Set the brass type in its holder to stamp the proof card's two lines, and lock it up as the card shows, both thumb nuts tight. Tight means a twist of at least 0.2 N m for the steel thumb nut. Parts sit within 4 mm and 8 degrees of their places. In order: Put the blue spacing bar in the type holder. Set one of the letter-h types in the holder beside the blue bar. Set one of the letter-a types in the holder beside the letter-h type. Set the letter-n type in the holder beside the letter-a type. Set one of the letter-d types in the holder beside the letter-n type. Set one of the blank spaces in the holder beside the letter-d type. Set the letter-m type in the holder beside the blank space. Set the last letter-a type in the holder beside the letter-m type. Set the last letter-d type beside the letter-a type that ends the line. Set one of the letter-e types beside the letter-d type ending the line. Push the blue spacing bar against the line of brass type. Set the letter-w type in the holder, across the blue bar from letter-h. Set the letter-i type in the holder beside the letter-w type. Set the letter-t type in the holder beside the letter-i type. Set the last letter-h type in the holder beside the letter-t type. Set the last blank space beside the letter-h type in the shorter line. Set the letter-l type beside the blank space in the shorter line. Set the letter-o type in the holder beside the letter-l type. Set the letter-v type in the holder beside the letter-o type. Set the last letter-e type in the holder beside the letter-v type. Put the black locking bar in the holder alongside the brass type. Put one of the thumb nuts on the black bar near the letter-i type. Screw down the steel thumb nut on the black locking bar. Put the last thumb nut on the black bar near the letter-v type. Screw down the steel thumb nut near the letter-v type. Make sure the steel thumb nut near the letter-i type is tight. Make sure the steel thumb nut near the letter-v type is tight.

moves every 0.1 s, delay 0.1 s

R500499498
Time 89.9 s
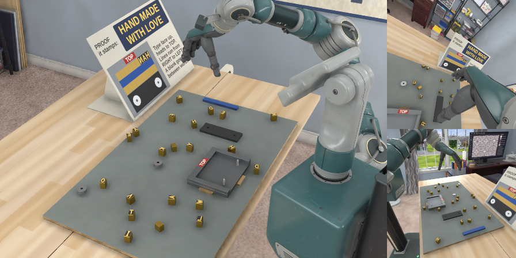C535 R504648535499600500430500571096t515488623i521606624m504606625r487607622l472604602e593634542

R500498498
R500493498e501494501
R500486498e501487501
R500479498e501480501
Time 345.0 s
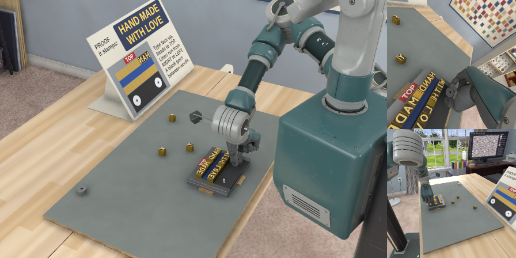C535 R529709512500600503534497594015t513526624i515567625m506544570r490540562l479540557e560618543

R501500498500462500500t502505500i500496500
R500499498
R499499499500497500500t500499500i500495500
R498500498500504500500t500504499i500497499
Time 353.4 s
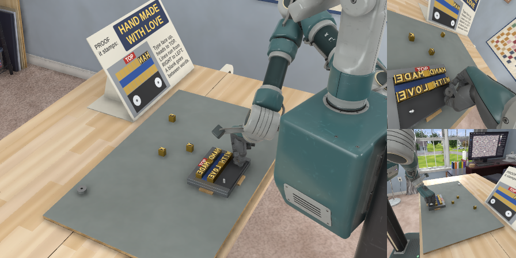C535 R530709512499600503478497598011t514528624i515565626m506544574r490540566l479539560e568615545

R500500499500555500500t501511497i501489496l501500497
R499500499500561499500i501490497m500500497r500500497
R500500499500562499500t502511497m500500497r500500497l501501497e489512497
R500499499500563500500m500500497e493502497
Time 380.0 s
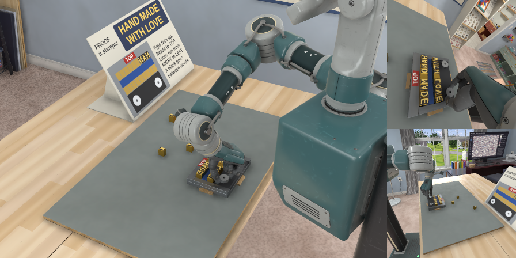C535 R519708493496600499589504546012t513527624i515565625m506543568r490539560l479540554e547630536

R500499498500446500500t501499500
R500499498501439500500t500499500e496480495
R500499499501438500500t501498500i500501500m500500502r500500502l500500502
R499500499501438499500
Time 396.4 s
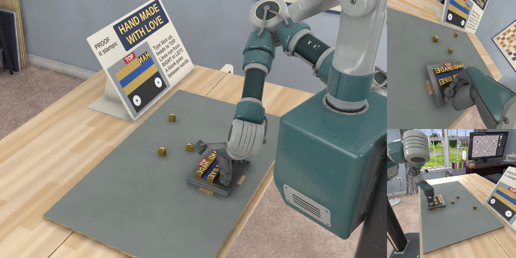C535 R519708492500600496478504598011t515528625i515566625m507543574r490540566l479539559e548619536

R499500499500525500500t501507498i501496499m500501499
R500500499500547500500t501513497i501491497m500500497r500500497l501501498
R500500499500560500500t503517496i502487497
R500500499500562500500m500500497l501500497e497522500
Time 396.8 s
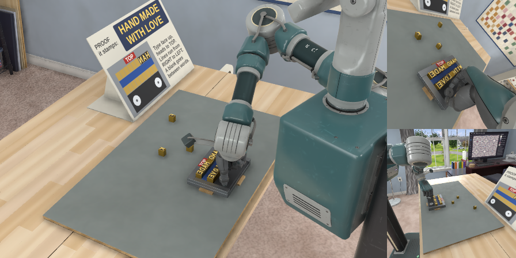C535 R519709492498600496520504598010t513529624i515565625m507544572r490540564l479539558e546624535

R500500499500563500500i502488497m500500497r500500497l501500497
R500500499500559500500t503511497i501491497r500500498l500500498
R500500499500539500500t501504499i500497499m500500501r500501500l500500501
R500499499500513500500t500499500i500501500r500500502
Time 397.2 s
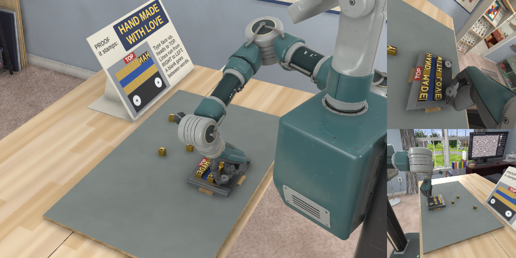C535 R519709492496600498586505551010t513530624i516565625m507543569r490540561l479539555e547632536

R500499499500480500500t500499500i500501500
R500499499500454500500t501498500i500502500m500500501e493487494
R500500499501441500500t501498500i500502500
R500499499501438500500i500501500
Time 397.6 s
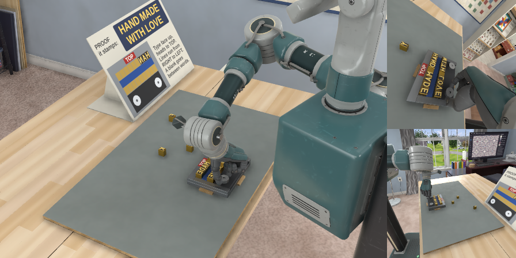C535 R519708493496600497570505571012t513527624i516567625m507543571r490540563l479539557e546631536

R500500498501438500500t500499500e505477501
R500500498501443500500t502504500i499498500m499500503r500500503l500500502
R500499498501463500500t502506500i500496500
R500499499500485500500l500500502
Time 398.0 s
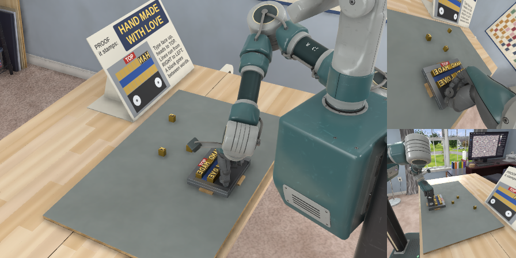C535 R519709493499600496485503599013t514527624i515567625m506543573r490540565l479539558e547622536

R499500499500497500500t501500500i500496500
R499500499500504500500t500502499i499500500
R500500499500524500500t500508498i500495499m500500499r500501499l501500499
R500500499500547500500t501514496i501490497m500500497r500500497l501500497
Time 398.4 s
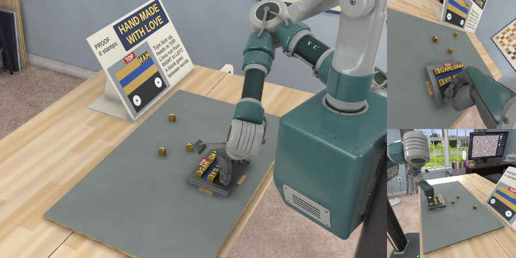C535 R519708493500600496480503598012t515527625i515565626m506543574r490540566l478539559e549620536

R500500499500560500500t502517496i502487496e491523497
R500500499500563500500m500500497r500500497
R501500499500563500500t504516496m500500497r500500497l501500498
R501500499499559500500t503511497i501490497r500500498
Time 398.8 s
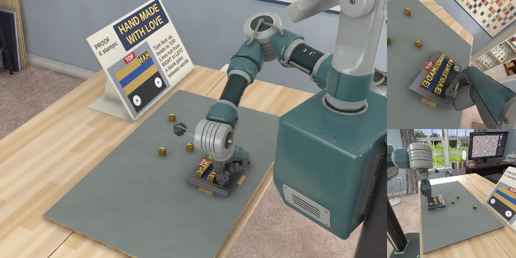C535 R519709492497600497560504580009t512530624i515564625m506543571r490540563l479539557e545629535

R500499499499539500500t501504499i500497499m500500501r500500501l501500500
R500499499500513500500t500499500i500501500l500500501
R500499499501479500500t500499500
R500499499501454500500t501498500i500502500e492485494
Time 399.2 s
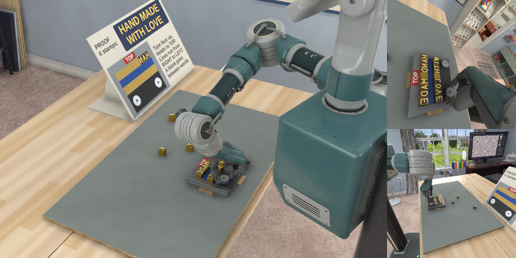C535 R519708493496600498588505547010t512529624i515564625m506543571r490540563l479539556e548634537

R500499498501441500500t501498500i500502500
R500500498501438500500t500497500i500503500
R500500498500438499500
R500500499501443499500t502505500i500498500m500500503r500500503l500500503
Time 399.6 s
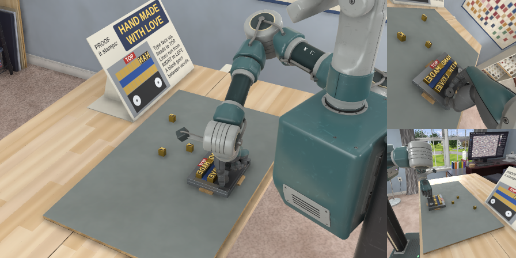C535 R519709492498600496523504597015t513525625i516567625m506544571r490540563l479539557e546627535

R500499499501463500500t502507500i499496500
R500499498500485500500t502507500i500496500
R499500499500497500500t501501499i500495500
R499500499500504500500t501506498i501495499r500500499
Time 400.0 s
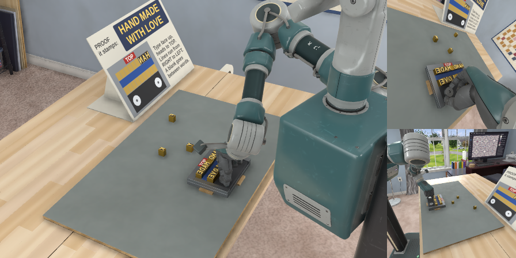C535 R519708492500600496479504598012t515528625i515566626m506543574r490540566l479539559e549621537

R500500499500524501500t501512497i501490497m500500497r500500497l500500498e492508495
R500500499500547500500t502518495i502487495
R500500498500560500500i502488496m500500497r500500497l501500497
R500499499500563500500m500500497r500500497l501501497
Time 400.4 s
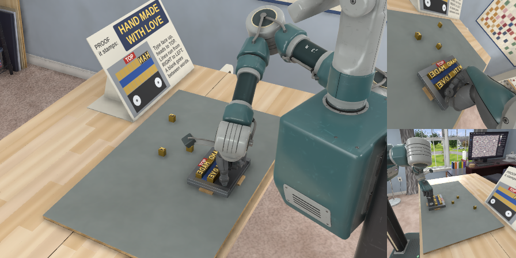C535 R519709493498600496521504598009t513529624i515563625m506544572r490540564l479539558e547624535

R501499499500562500500m500500497r500500497
R501499499499558500500t504512497i501491497m500500498l500500499
R500499499499539500500t501504499i500497499m500500501r500500501l500499501
R500499499500513500500t500499500i500501500m500500502r500500502
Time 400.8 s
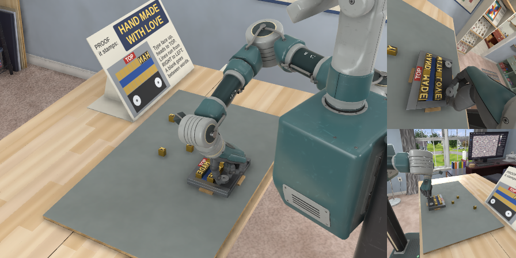C535 R519709492496600498586505551009t512529624i516564625m506544569r490540561l479540555e547634537

R500499499501480500500i500501500e492482494
R500499499501454500500t501498500i500502500l500500501
R500499498500440500500t501498500i500502500
R500500498500442499500
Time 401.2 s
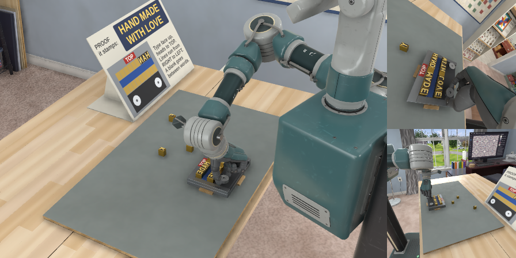C535 R519709493496600497562504578013t512527624i516566625m506544571r490540563l479539557e546629535

R500499499501462499500t500498500m500500501
R500499499501485500500t501499500i499501500m500500502r500500502l500500501
Rt502499500m500500502l500500502
Ri499501500m500500502
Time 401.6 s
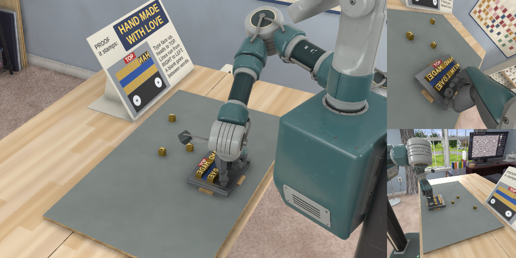C535 R519708493498600496522504598015t513525624i516568625m506543572r490540564l478539557e546625535

R500500498500496500500m500500502r500500502
R500501498500476500500
R500501499500458500500t501503500i500499500l501500501e510481504
R500500499501466500500t501505500i500496500
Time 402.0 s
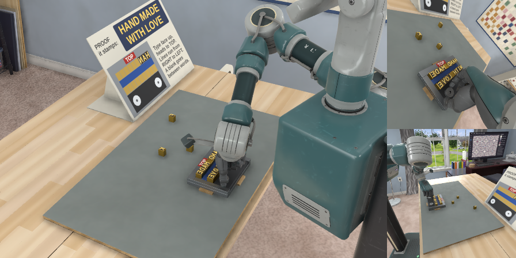C535 R519709492499600496501504600016t514525624i515569625m506543574r491540566l478539559e546624535

R500499498501485500500
R499500498500497500500t500499500i500496500
R499500499500503500500t500498500i500496500
R500500500500524501500t500505499i500496499
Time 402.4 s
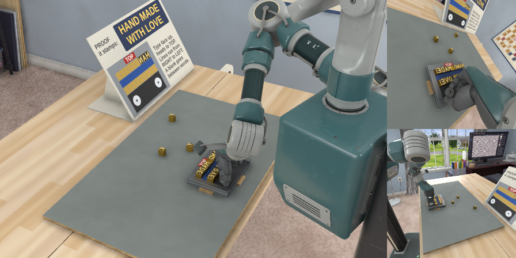C535 R519709492500600497478503598012t515528625i515566625m506543574r491540566l479539560e548619536

R501500499500547501500t501512497i501492497m500500497r500500498l500500498
R501500498499560500500t502517496i502488496r500500497
R500500498499562499500m500500497l501500497e497522500
R501499498499562500500m500500497r500500497l501500497
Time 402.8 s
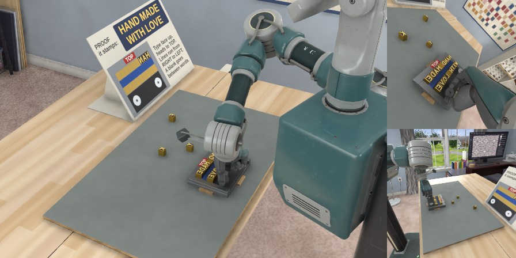C535 R519709493497600496542505591010t514529624i516564625m506544571r491540564l479539558e546626535

R501499498500558500500t502510498i501491498l500500498
R500500499500538500500t500503499i500497499m500499500r500500501l500500501
R500499499500511500500t500499500i500501500m500500502
R500499498500478500500t500498500
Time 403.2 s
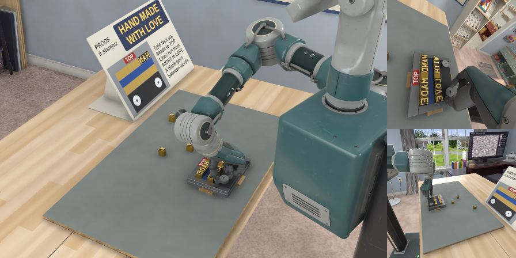C535 R519709493496600498589505546011t514528624i515565625m507543570r491539563l479539557e547633537

R500499498500453500500t500498500i500502500l500500501
R499500498501440500500e494482495
R499499499501438500500t500499500
R500500499501439500500
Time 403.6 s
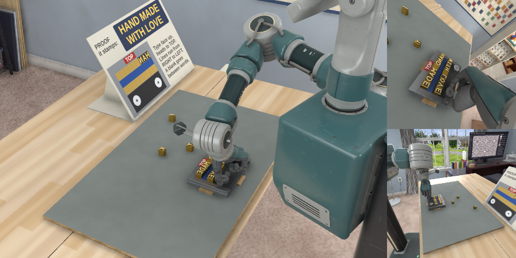C535 R519709492497600496543505590014t514526624i515567625m507544571r491539564l479539558e546629535

R500500499501443500500t501503500i500499500m500500503r499501502l500500502
R500500498501463500500t501505500i500497500
R500499498501485500500t501505500
R499499499500497500500t500499500i500497500
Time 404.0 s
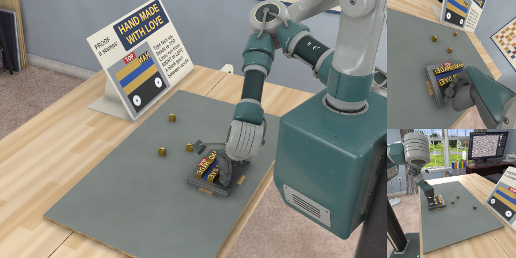C535 R519709492500600496480503598012t515528625i516566625m507543574r490540566l479539560e548621536

R500500499500503500500t500503499i500499500
R500500499500524500500t501509498i501494499m500500498r500500498l500500498e493508497
R500500499500547500500t501515496i501489497m500500497r500500497
R500500499500560500500t501516496i501488496m500500497l501500497
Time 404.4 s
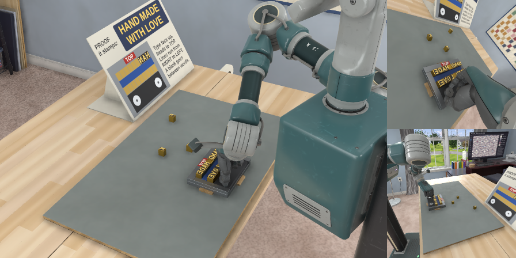C535 R519709492499600496499504600010t514529624i516564625m507544573r490540565l479539559e548622536

R500500499500563500500t503516496i501487496m500500497r500500497l501501497e497523500
R501499499499563500500m500500497r500500497
R501499498499559500500t503511497i501491497r500500498l500500499
R501500498500539500500t501504499i501497499m500500501r500500501l500499501
